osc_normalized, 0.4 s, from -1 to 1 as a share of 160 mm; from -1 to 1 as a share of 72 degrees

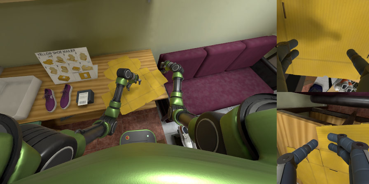R 741 -292 82, 44 16 -88, -83 -30 -47, 19, tips 0 -19 145, 12 18 147, -12 18 147. L 559 1 85, 0 2 -100, 43 -90 -2, 99, tips 0 59 146, 12 -57 147, -12 -57 147. Base. Camera 125 -6 820, 45 -4 -89, -8 -100 0

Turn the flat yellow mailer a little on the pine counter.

[0.003, 0.003, -0.173, 0.000, 0.000, 0.000, 0.70, 0.000, 0.000, 0.000, 0.000, 0.000, 0.000, 0.000, 0.000, 0.000, 0.000, 0.002, -0.173, 0.000, 0.000, 0.000, -0.56, 0.000, 0.000, 0.000, 0.000, 0.000, 0.000, 0.000, 0.000, 0.000, 0.000, 0.000, 0.000]
